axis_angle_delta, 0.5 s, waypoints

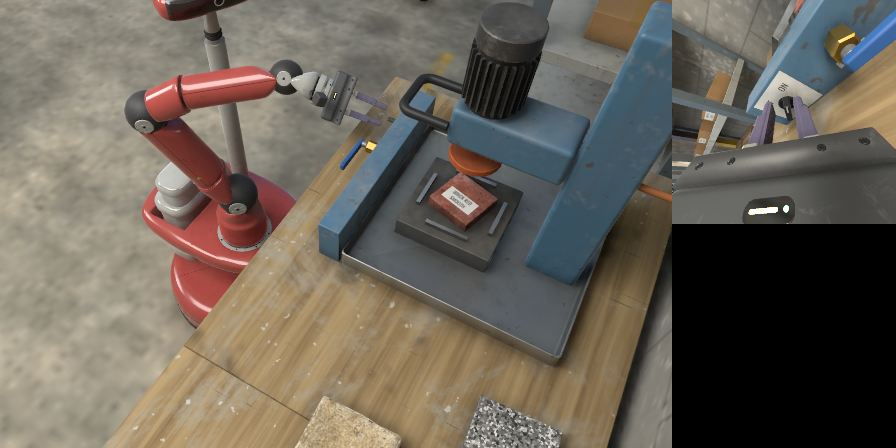R 422 127 937, 94 25 -25, 1 -73 -68, 27. Camera 821 -764 1849, -29 51 -81, 87 50 1

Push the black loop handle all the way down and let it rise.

position: 4.1 -7.3 16.9; rotation: -0.82 -0.44 -0.38 27.6
